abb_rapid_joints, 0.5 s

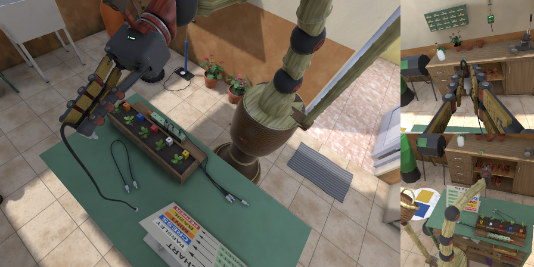R joints 13 12 6 80 72 32 111, 846 -51 670, 91 30 -29, 26 -95 -16, 13. Torso joints 307. Base. Camera 849 184 920, -43 -34 -84, -73 68 9
MoveAbsJ [13.5,12.4,5.9,80.3,71.9,31.8,110.8], vmax, fine, tool0;
g_MoveTo 12.6;
Set_torso [306.8];
Set_base [0.0,0.0,0.0];

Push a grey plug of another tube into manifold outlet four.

MoveAbsJ [13.5,12.4,5.9,80.3,71.9,31.8,110.7], vmax, fine, tool0;
g_MoveTo 0.0;
